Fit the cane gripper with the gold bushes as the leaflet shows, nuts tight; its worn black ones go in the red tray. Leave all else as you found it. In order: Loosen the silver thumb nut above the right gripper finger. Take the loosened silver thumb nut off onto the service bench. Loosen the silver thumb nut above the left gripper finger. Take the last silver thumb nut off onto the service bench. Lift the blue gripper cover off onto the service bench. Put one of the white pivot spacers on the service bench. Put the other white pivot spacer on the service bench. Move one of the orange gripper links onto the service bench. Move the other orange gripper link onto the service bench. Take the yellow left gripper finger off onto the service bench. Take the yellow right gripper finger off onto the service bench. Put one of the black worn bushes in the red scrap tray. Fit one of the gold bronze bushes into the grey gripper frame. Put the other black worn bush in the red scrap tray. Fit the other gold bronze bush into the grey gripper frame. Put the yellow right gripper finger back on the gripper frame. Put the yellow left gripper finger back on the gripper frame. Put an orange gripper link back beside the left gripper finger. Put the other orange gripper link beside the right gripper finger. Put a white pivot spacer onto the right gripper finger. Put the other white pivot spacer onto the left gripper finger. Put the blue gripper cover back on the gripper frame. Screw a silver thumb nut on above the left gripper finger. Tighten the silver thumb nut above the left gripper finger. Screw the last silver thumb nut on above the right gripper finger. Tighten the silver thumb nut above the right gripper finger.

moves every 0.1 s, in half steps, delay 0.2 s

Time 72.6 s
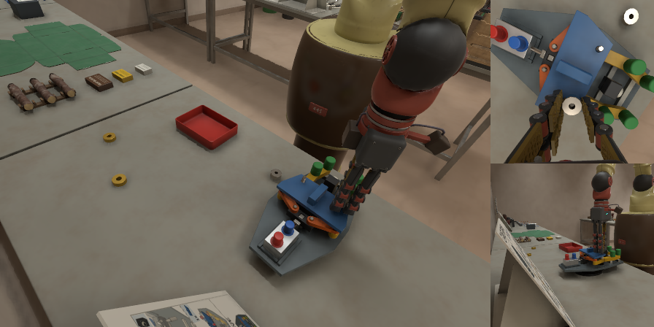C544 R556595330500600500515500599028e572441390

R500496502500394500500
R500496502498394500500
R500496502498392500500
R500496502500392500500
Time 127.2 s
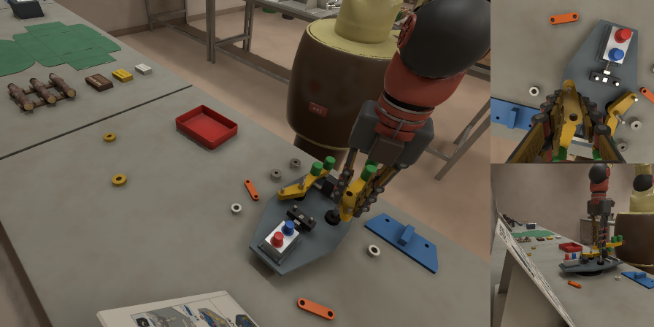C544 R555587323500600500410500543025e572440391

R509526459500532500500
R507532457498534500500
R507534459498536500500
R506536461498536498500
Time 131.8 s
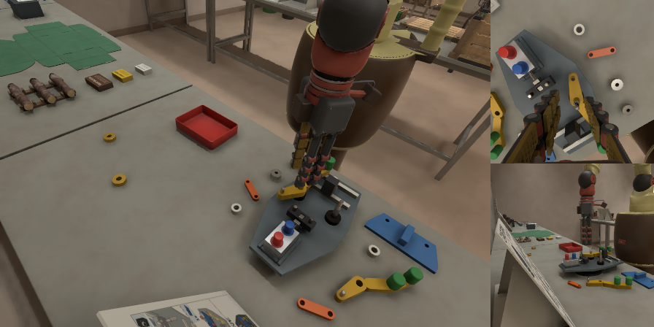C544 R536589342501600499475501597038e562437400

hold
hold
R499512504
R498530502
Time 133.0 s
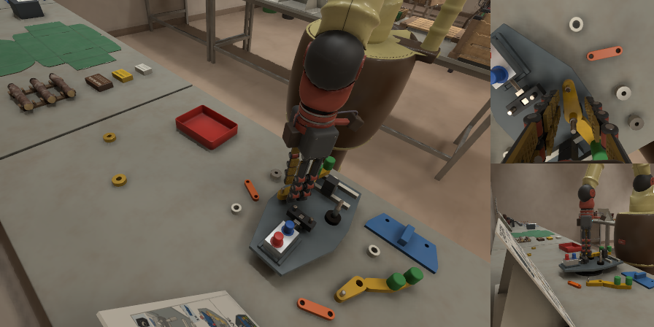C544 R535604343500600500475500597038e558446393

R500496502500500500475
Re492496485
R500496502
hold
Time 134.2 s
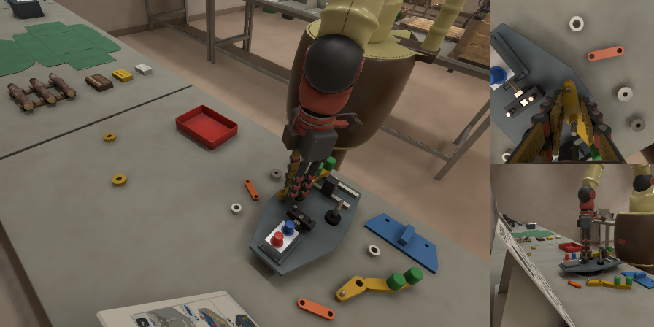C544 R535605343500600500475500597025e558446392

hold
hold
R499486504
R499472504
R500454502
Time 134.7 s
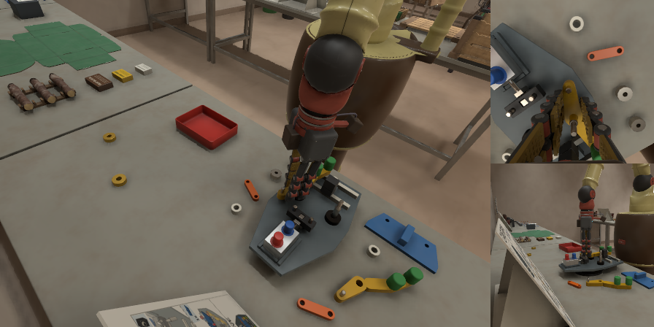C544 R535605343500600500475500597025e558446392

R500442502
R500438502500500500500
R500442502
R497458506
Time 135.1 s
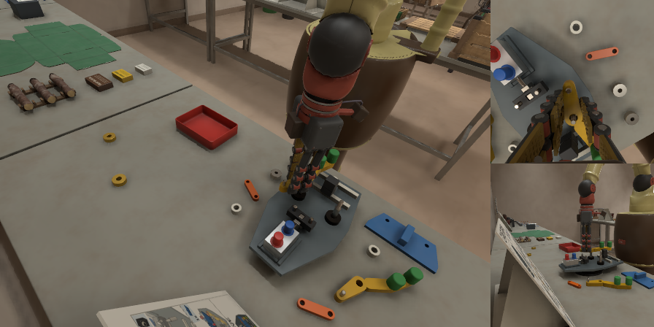C544 R535597343500600500475500597025e560441396

R490478513
R475498528
R460514546
R449532563
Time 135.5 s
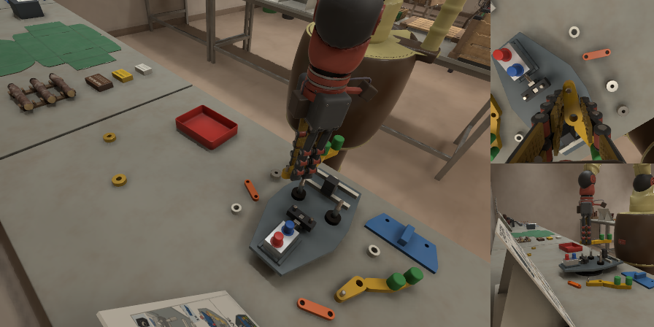C544 R534589344500600500475500597025e561435401

R442544570
R442552570
R444556568
R447560566
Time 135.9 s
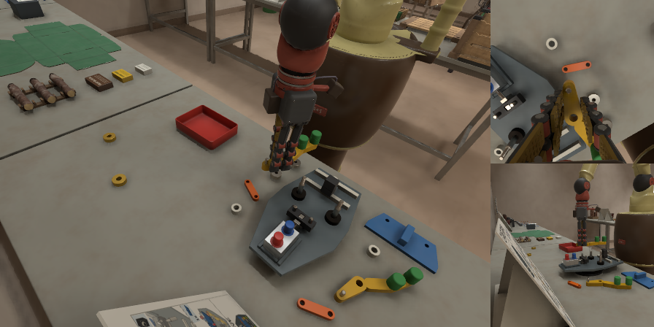C544 R524595356501600500475500597025e553438404

R449558563
R460550548
R472536532
R489518516
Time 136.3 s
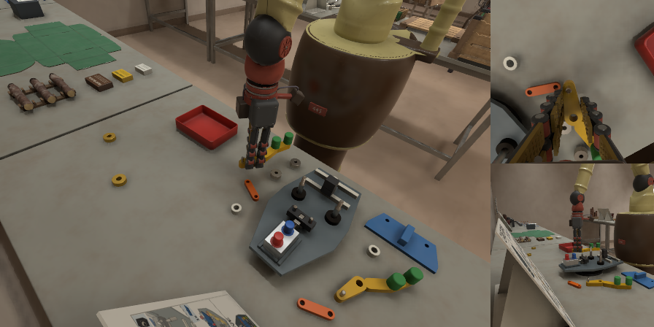C544 R512609370501600500475500597025e542446405

hold
hold
R502496502
R500498502
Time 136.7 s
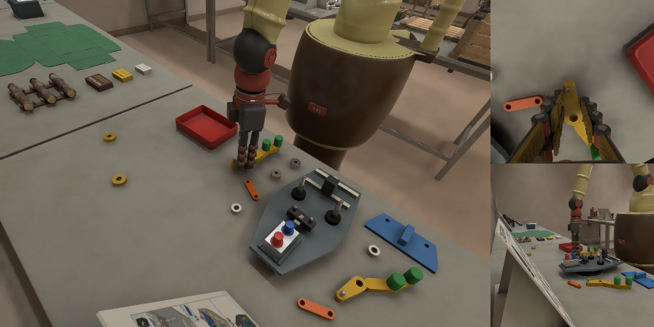C544 R508614373500600500475500597025e537450405

R500508502
R500516502
R502516502
R502508500500500500514
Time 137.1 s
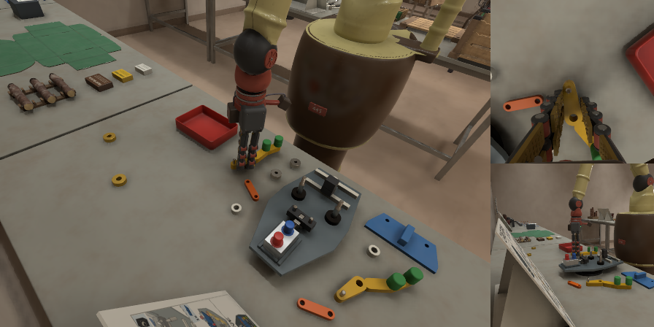C544 R508615373500600500475500597025e537451405

R502502502500500500513
hold
hold
hold
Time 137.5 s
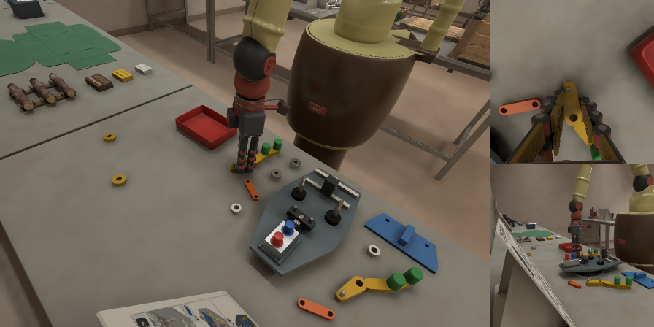C544 R508618373500600500475500597025e536453404

hold
hold
hold
hold
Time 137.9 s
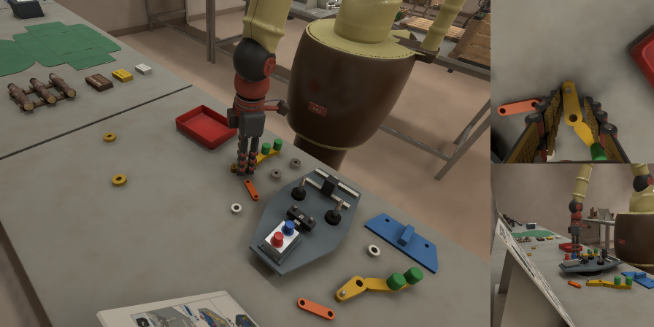C544 R508618374500600500475500597038e536453404

hold
R500486502
R500472502
R500460500
R504454499500500500507
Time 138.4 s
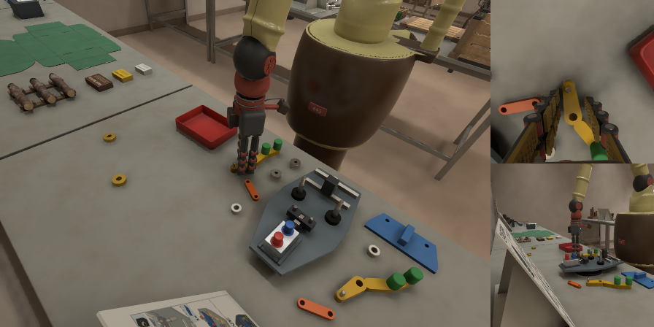C544 R508617374500600500475500597038e536452404

R514448488500494500500
R529442474500484500500
R545440461500476500500
R557440450500472500500
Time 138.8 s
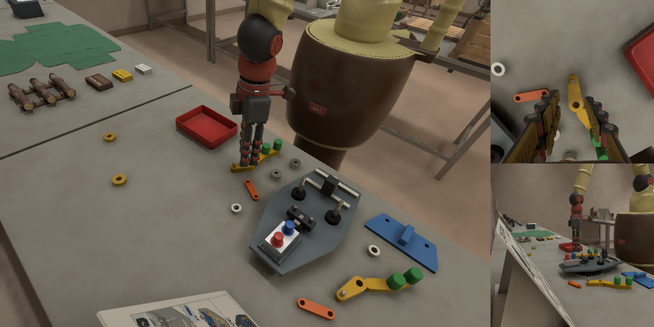C544 R510607372500600500472500596038e541445407

R562444445500468498500
R562448443500466498500
R564456442500466498500
R564460442500468498500
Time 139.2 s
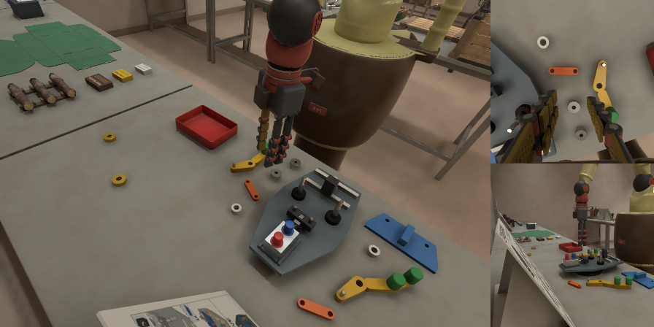C544 R522595361499600500451500587045e552437407

R559474447500470498500
R552488454498472498500
R536506467498480498500
R521518483498488498500
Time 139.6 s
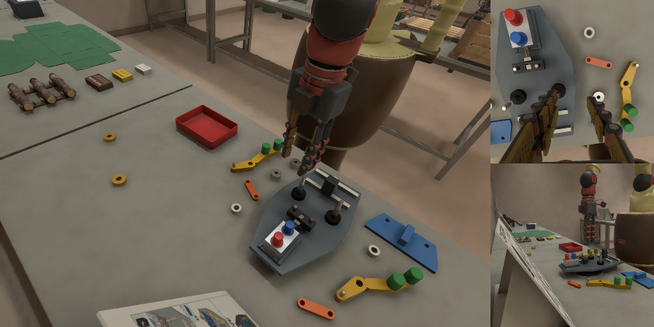C544 R536588349499600501432499574045e562434404

R509514495
hold
hold
hold
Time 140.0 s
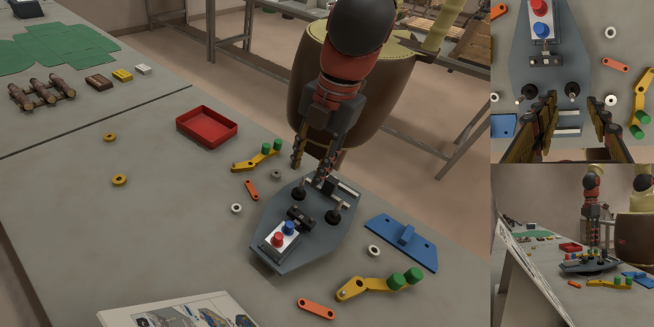C544 R540591345500600500427500568045e564436400

R498512502
R498530500
R500544502
R500548502
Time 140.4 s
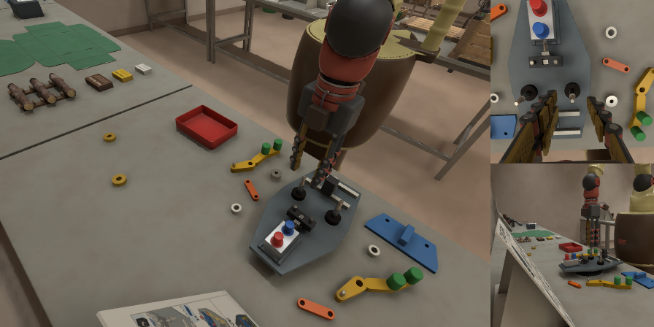C544 R540592345500600500427500568045e563437399

R499550504
R499548504
R499532504
R499514504
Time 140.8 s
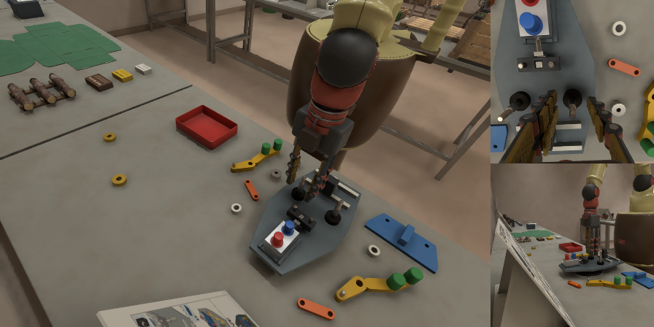C544 R540604345501600500427500568045e561444394

R500500502
Re498500486
R502496502500498502475
hold
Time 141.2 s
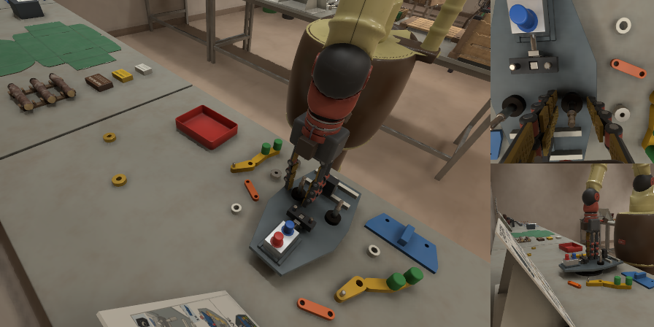C544 R540608345501600500427500568045e560447391

R500496502500500500500
hold
hold
hold
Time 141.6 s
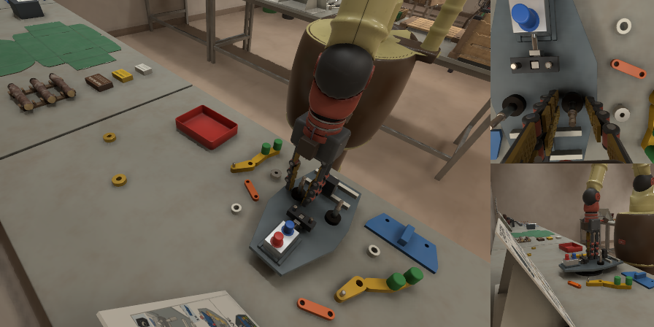C544 R540608345500600500426500568037e560447391

hold
hold
hold
hold
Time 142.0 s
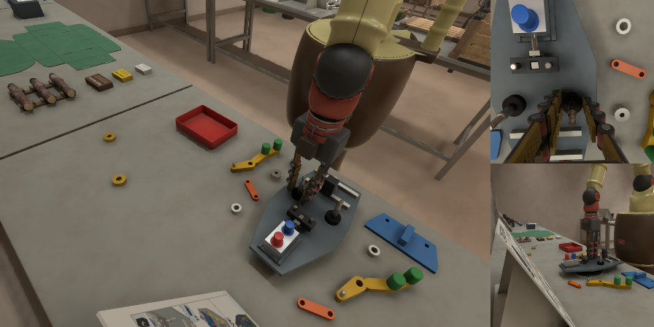C544 R540608345500600500426500568031e560447391

R499486504
R499472504
R500450502
R500432502
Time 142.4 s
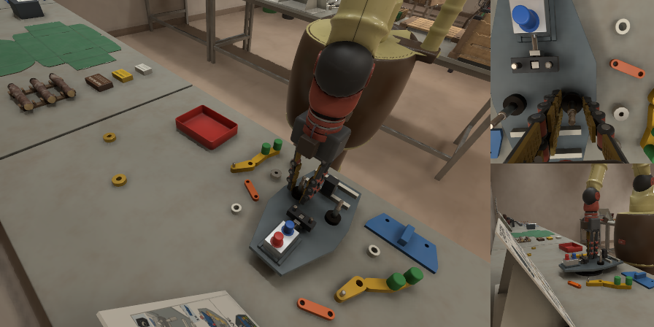C544 R540606345500600500426500568031e560446391

R500424502
R499430504
R492452509500504500500
R485476518500512500500
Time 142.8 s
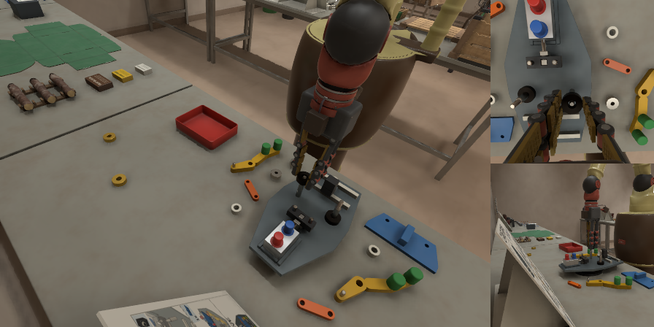C544 R540592345500600500426500568031e563438398

R472492536500522498500
R459498550500528500500
R452502559500534500500
R451504565502536500500
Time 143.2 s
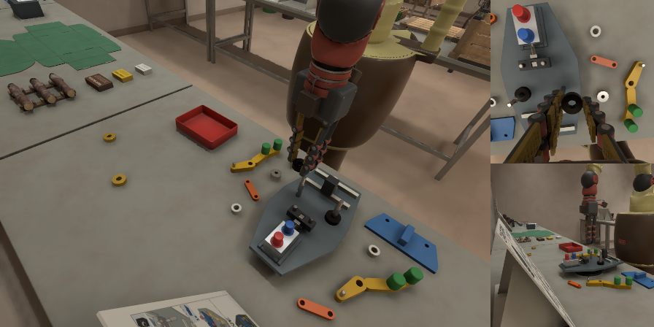C544 R535588350500600500435501576031e562433403

R449506565502536500500
R449508563500536502500
R449510563500538502500
R449512563502538502500
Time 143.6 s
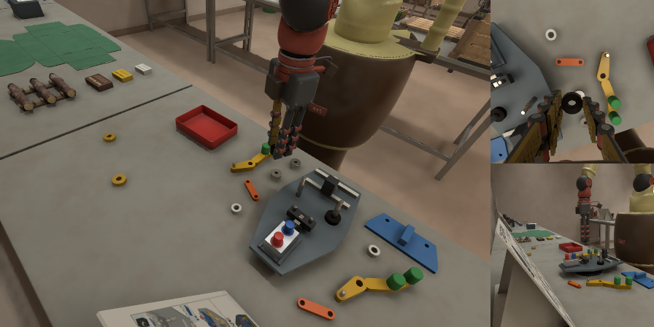C544 R524590363501600500457501590031e556433409

R449514565502536500500
R449514565502536500500
R449514565500536500500
R451514565500538502500
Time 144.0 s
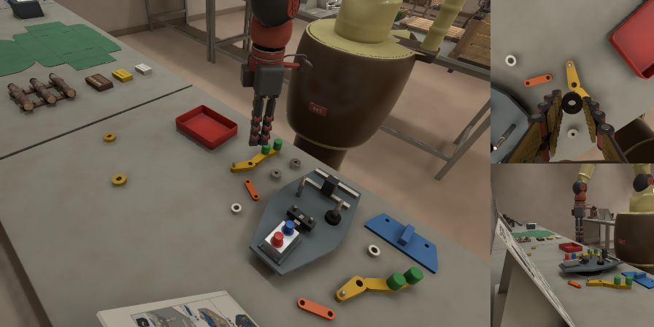C544 R513594376501600500484500599031e549434414

R451514565502538502500
R449516563502536502500
R450518561502536500500
R451520563502536500500
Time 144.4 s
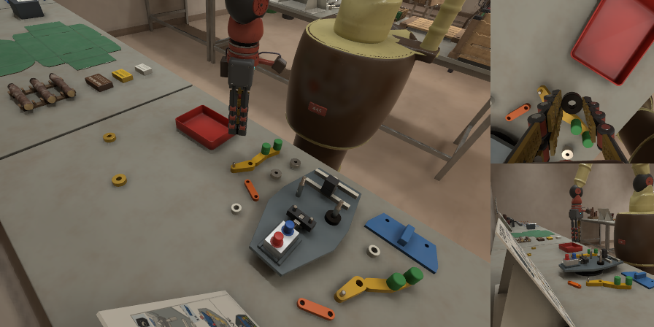C544 R502597389500600499512500599031e541435420

R451522563502536502500
R454524559502536502500
R464524547500528502500
R474522532500518502500
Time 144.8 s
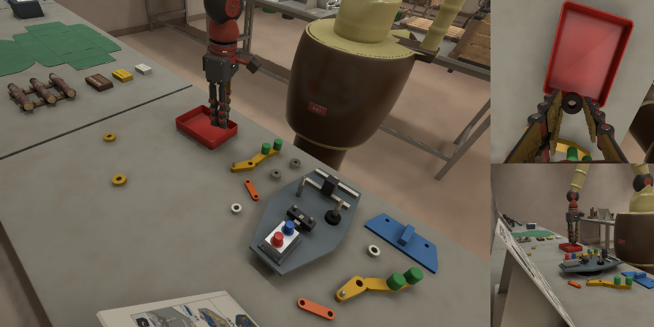C544 R492602401501600500536500593031e532439426

R489512516502510502500
hold
hold
hold
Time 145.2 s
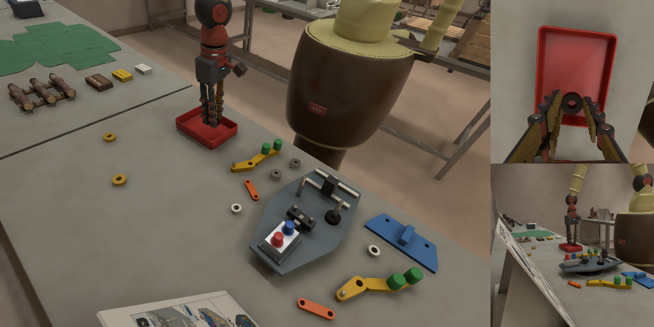C544 R485607408500600500550500587031e526443429

hold
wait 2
R502498498
hold
hold
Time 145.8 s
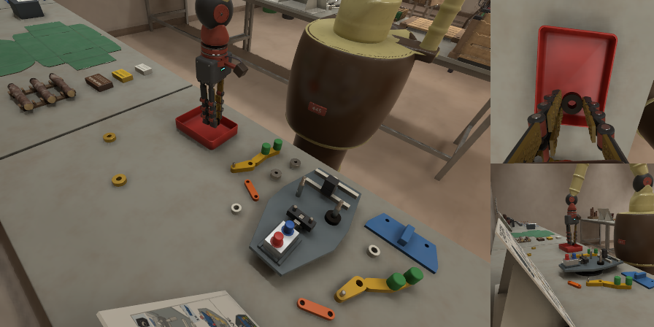C544 R486607408500600500550500587031e526443429

hold
R505498497
R505502495
R503516496
R502530498
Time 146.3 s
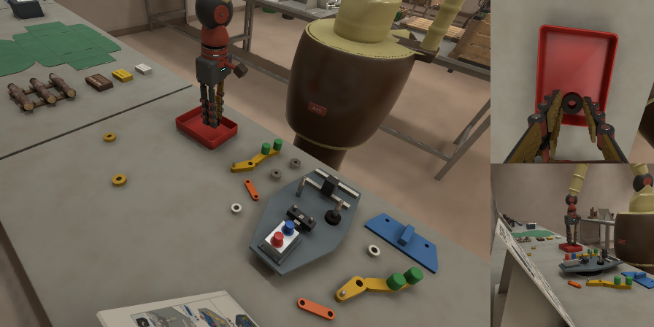C544 R486607408500600500550500587031e526444429

R502536500
R502534502
R504524503
R504512501498500500515
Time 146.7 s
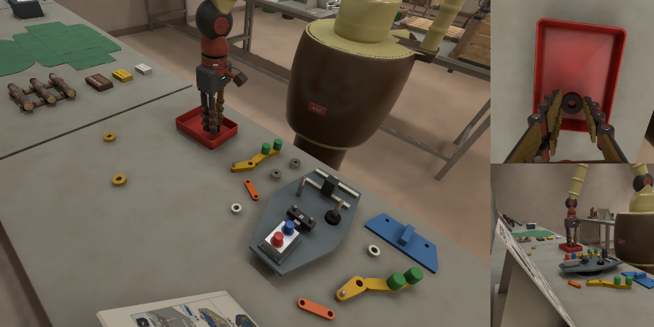C544 R486613407500600500550500587031e523448427

R502500500500500500510
hold
hold
R502498500
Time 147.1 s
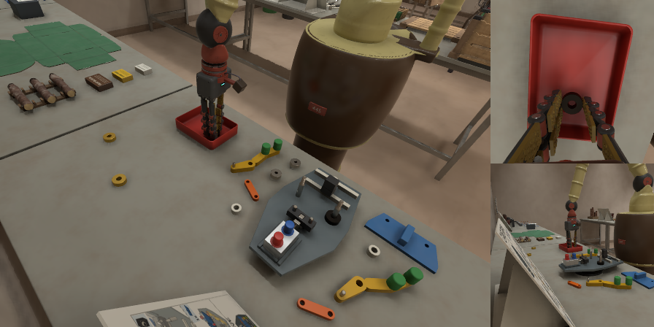C544 R486617407500600500550500587031e521451426

hold
R504496501
hold
hold
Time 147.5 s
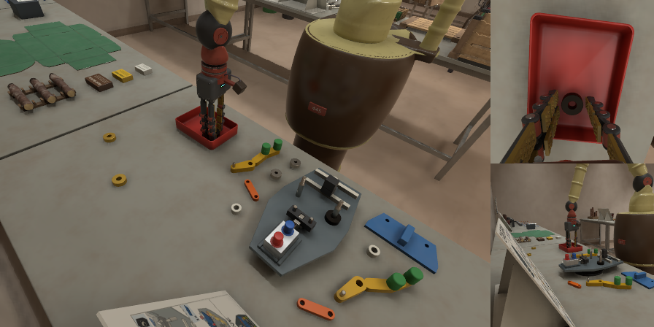C544 R486617407500600500550500587041e521451426

hold
R502484500
R500468500500500500504
R484454497
R464450496
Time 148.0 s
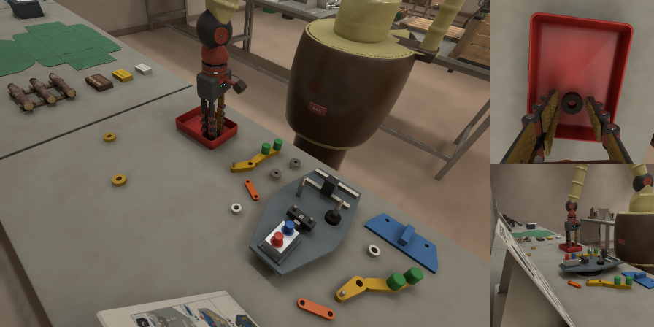C544 R486616407500600500550500587041e521451426

R435456491
R409468487500498500500
R397482487
R395490487
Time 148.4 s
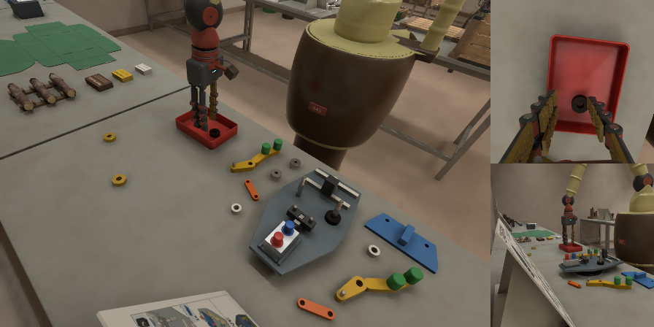C544 R478607406500600500550500587045e522446428

R397496487500498500500
R397498485
R399502486500498502500
R397504485
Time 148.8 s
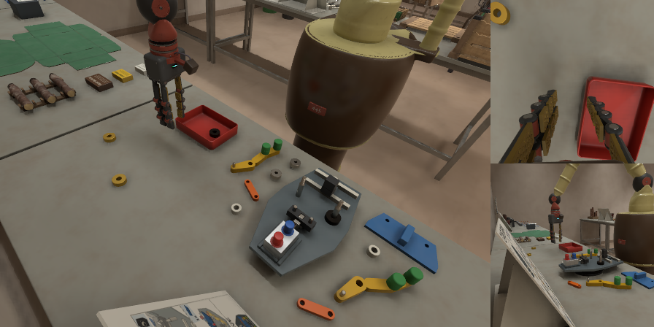C544 R455605402501600500549499587045e513453428

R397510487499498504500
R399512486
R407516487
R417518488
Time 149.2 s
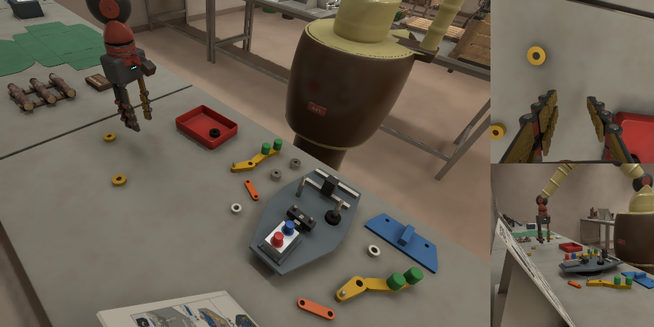C544 R432607399501600500547499588045e502466427

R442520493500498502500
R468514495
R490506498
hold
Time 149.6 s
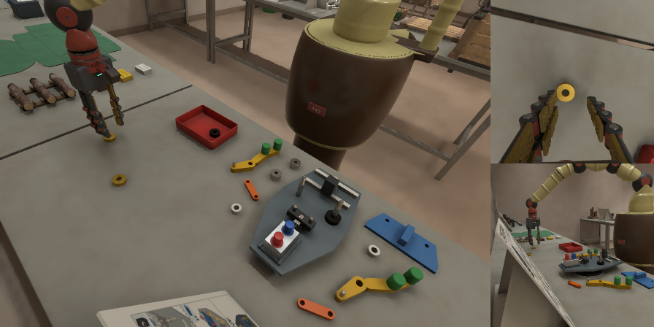C544 R414611396501600501547499588045e494482426

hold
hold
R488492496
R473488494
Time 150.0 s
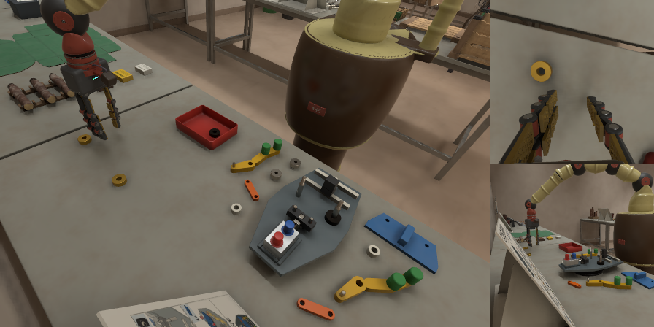C544 R412613396501600500547499589045e493484426

R449488492
R437496490
R447502491
R468506495498500502500
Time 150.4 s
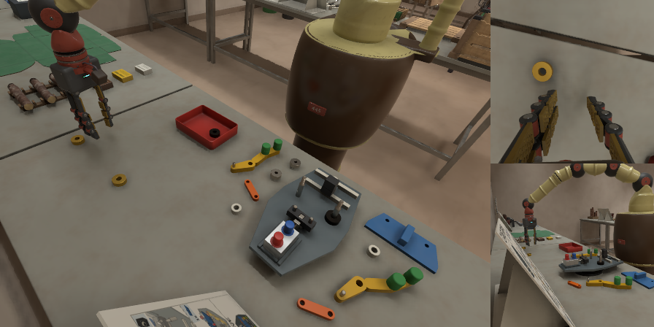C544 R405611395500600500547499588045e491489426

R486500498
hold
hold
hold
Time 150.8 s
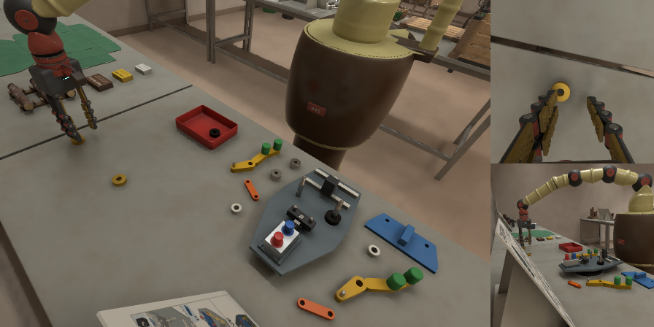C544 R396613393501600500547500588045e487501426

R504498501
hold
hold
R506494501
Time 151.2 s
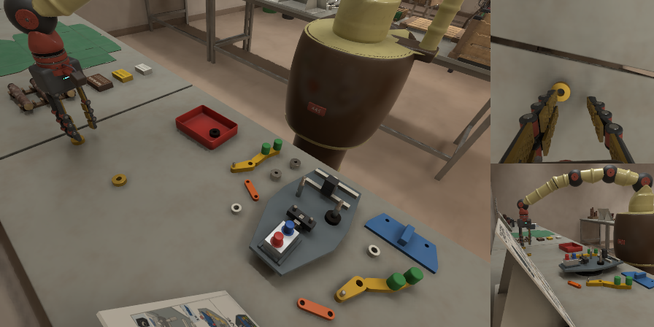C544 R396613393500600499547500588045e487501426

hold
hold
hold
R504494501
